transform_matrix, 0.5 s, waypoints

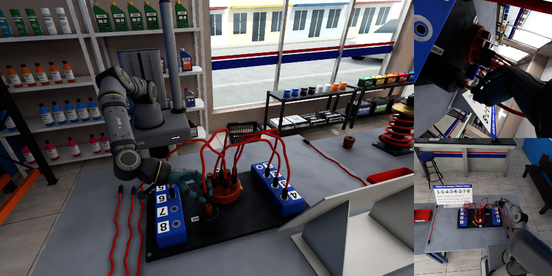R 620 154 140, 66 56 -50, -66 75 -3, 9, tips 13 26 105, 20 49 105, 3 48 105. Base. Camera 1003 85 531, -86 18 -48, 24 97 -5
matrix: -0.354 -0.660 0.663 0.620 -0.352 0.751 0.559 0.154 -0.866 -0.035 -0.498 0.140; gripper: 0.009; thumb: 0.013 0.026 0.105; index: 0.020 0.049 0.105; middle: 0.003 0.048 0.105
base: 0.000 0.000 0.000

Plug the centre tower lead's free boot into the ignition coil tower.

matrix: -0.356 -0.659 0.663 0.620 -0.353 0.751 0.558 0.156 -0.865 -0.035 -0.500 0.144; gripper: 0.000; thumb: 0.016 0.048 0.096; index: 0.017 0.035 0.099; middle: 0.004 0.039 0.101
base: 0.001 0.001 0.000
